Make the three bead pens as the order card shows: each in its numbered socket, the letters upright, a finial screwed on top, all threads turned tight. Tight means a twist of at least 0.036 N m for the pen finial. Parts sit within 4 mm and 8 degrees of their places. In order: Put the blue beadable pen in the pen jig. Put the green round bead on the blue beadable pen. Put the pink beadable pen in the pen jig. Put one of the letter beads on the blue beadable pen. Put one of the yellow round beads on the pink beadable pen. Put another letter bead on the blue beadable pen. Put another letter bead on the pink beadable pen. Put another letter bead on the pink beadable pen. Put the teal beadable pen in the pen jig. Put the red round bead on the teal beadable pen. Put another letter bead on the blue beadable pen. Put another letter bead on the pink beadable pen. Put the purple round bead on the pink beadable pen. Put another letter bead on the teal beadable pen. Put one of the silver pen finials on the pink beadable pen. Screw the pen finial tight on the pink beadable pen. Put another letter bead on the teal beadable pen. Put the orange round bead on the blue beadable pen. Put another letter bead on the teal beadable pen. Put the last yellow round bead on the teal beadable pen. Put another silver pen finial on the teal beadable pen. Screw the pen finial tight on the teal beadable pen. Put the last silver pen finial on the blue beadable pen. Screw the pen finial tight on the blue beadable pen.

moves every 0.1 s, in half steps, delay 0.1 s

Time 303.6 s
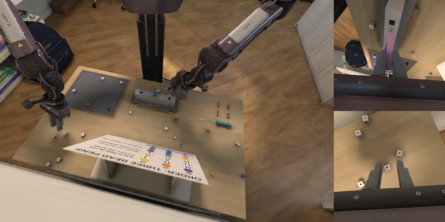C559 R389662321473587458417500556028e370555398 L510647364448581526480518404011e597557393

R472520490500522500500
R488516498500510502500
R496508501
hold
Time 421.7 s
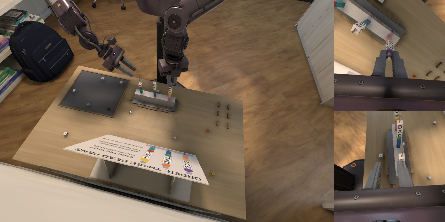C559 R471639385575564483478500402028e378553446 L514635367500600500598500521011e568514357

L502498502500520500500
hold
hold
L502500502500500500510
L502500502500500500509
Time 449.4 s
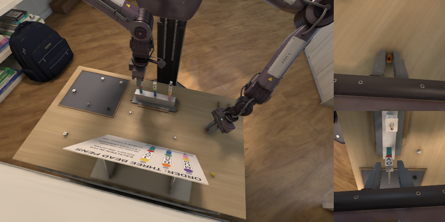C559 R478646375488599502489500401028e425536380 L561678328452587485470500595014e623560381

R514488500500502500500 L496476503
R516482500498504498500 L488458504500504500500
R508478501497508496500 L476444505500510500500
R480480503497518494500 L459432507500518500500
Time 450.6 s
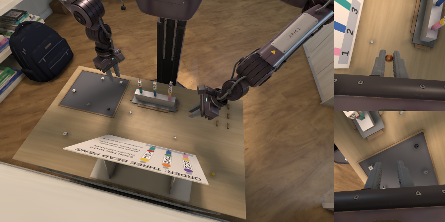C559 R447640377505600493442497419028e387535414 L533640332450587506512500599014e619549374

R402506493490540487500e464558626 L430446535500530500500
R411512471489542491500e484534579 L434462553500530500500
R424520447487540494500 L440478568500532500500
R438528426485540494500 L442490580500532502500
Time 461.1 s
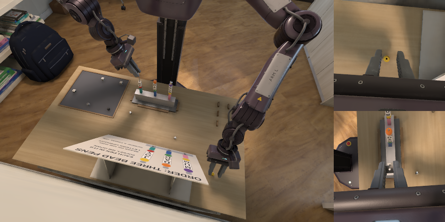C559 R478631375549587491481500402013e385542418 L560667276489587451403500522028e603565363

R508502499
R504506499
R500508502
R499506504
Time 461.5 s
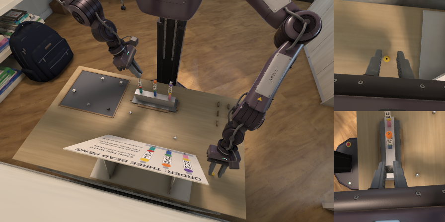C559 R480632375549587491481500402013e386543416 L560668276489587451403500522028e603565363

R498504502
hold
R500500502
hold
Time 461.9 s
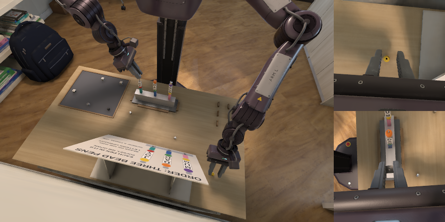C559 R479633375549587491481500402013e386543416 L560667276489587451403500522028e603565363

hold
R500504502 L501504504
R500512502 L503512504
R498522502 L504524503
R498528502 L504530503
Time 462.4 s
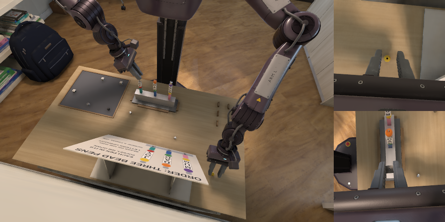C559 R480635375549587491481500402013e386544415 L560670276489587451403500522028e602566362

R500528502 L503532504
R500522502498500498515 L500528502
R499512504 L502518502500498500500
R498502502500500500500 L501508504
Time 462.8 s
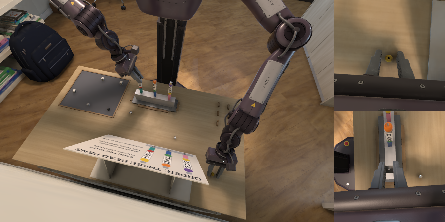C559 R480641375550586491482500402013e386547414 L561677276489587451402500522028e599569362

hold
hold
hold
L500498500500500500472
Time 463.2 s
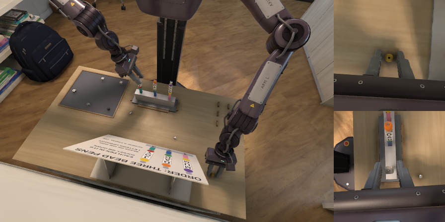C559 R479641375549586491482500402028e386547414 L561677276489587451402500522028e599570362

hold
L500498502
hold
hold
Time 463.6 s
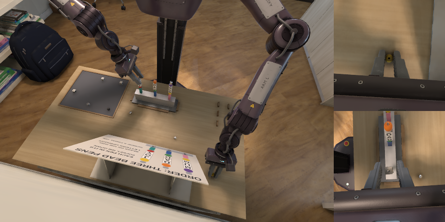C559 R479641375549586491482500402028e386547414 L561678276489587451402500522013e599570362

hold
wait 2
R492494503 L501488504
R483490506e492488515 L499476506500502500500
R467484512500500498500 L492460515500508500500
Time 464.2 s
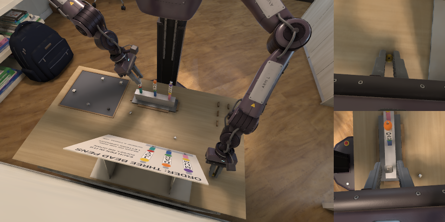C559 R478641375549587491481500402028e386547415 L561676276489587451402500522013e599570362

R454480516499500494500 L484448528500516500500
R441484524496502486500 L474438548500526500500e538458515
R430490535495502480500e468524627 L468434565500534500500e548454526
R423498542495502474500 L462434578500542500500e546460530
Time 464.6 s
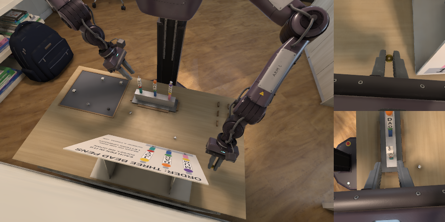C559 R467637379555582489481500402028e380546430 L557665284482587453407500536013e607563365

R423508544494502471500 L457438584500546500500
R433510539494504473500 L457440586500548502500
R442508532495504478500 L457442586502548502500
R460504521496502484500 L459442586502546500500
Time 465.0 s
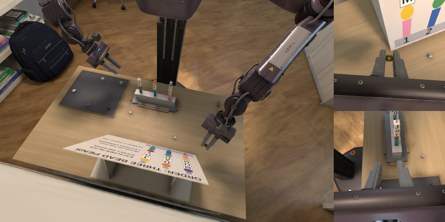C559 R451638388571569484478500402028e378550458 L548651302468586462425501566013e618555373

R478502513499500490500 L459440586500548500500
R491502507 L459440586502548502500
L457440586502548502500
L455444587500548500500
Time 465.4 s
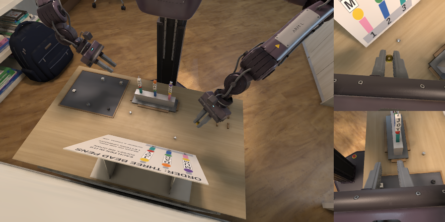C559 R447639390575564483478500402028e379551464 L538638321456586476452500588013e624550380

L451450585500548500500
L440462581502548500500e485484478
L429474576502548500500e470482458
L421486571500546500500
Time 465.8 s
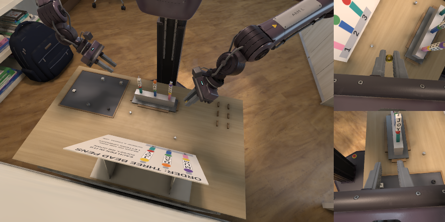C559 R447639390575564483478500402028e379551464 L526628339451587493487501599013e624547380

L414496568500546500500
L412500568500548500500
L412498568502548500500
L412498566500546502500e411490437
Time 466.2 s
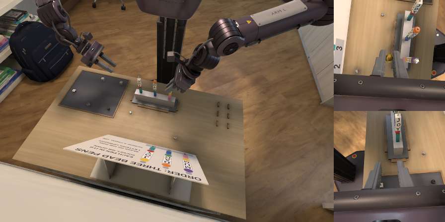C559 R447639390575564483478500402028e379550464 L507627354452587511523500597013e612546367

L414498564500546502500e406492442
L418500563500544500500e398496449
L423504559500540500500
L440508548500534502500
